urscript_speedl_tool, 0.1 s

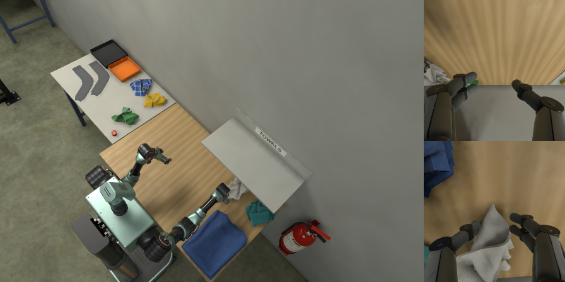R 257 1903 666, 8 99 13, -69 -4 72, 51, tips 0 -34 146, 12 35 147, -12 34 147. L -133 1703 867, 41 85 33, -62 0 79, 60, tips 0 39 145, 12 -38 147, -12 -38 147. Base. Camera 1944, 9 86 50, 99 -10 0

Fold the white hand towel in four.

speedl(in_tool([0.005, 0.001, 0.066, 0.00, 0.00, 0.00]), a=5) # right
rq_move(149) # right
set_thumb([0.000, 0.000, 0.000]) # right
set_index([0.000, -0.014, 0.003]) # right
set_middle([0.000, 0.000, 0.000]) # right
speedl(in_tool([0.000, 0.000, 0.000, 0.00, 0.00, 0.00]), a=5) # left
rq_move(133) # left
set_thumb([0.000, 0.000, 0.000]) # left
set_index([0.000, 0.000, 0.000]) # left
set_middle([0.000, 0.000, 0.000]) # left
set_base([0.000, 0.000, 0.00])
